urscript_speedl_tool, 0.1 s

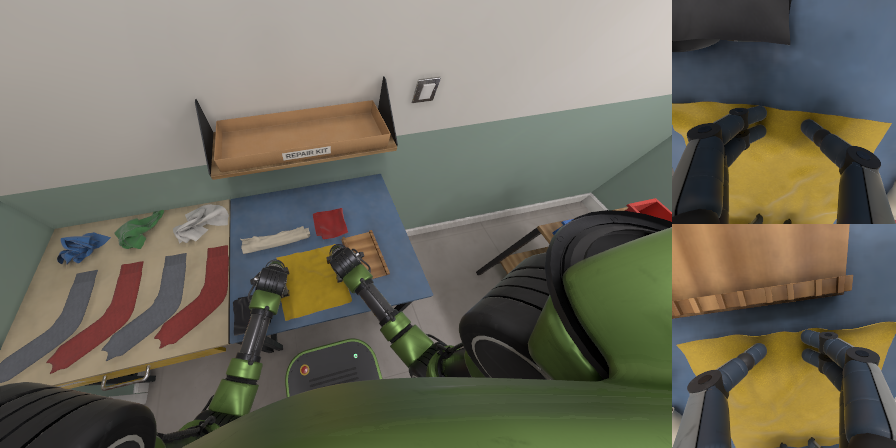R 14 893 341, 0 100 -1, 24 -1 -97, 38, tips 0 -28 145, 12 27 147, -12 27 146. L -199 893 283, 1 100 -1, -27 1 96, 37, tips 0 27 145, 12 -27 146, -12 -27 147. Base. Camera 1690, 0 85 53, 100 0 0

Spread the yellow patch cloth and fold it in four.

speedl(in_tool([0.000, 0.000, 0.000, 0.00, 0.00, 0.00]), a=5) # right
rq_move(178) # right
set_thumb([0.000, 0.000, 0.000]) # right
set_index([0.000, 0.000, 0.000]) # right
set_middle([0.000, 0.000, 0.000]) # right
speedl(in_tool([0.000, -0.003, -0.002, 0.00, 0.00, 0.00]), a=5) # left
rq_move(179) # left
set_thumb([0.000, 0.000, 0.000]) # left
set_index([0.000, 0.000, 0.000]) # left
set_middle([0.000, 0.000, 0.000]) # left
set_base([0.000, 0.000, 0.00])
